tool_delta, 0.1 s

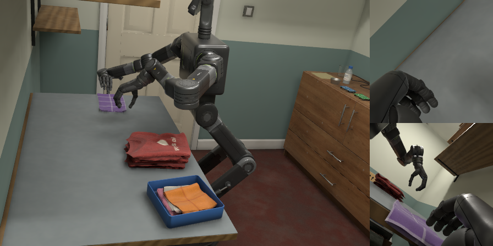R -333 783 2111, 21 57 -79, 15 -82 -55, 47, tips 15 16 124, 21 77 126, 4 78 126, -13 78 122, -27 80 109. L -184 665 1651, -7 100 0, 100 7 6, 31, tips 15 -24 124, 21 -69 125, 4 -69 125, -13 -70 122, -28 -72 109. Base. Camera 784, 5 40 92, 99 -13 0

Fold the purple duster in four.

R501501506499500500504t501498500i500502500m500502500r500502500l500502500 L500500500500500500501t500499500i500500500m500500500r500500500l500500500 B500500500
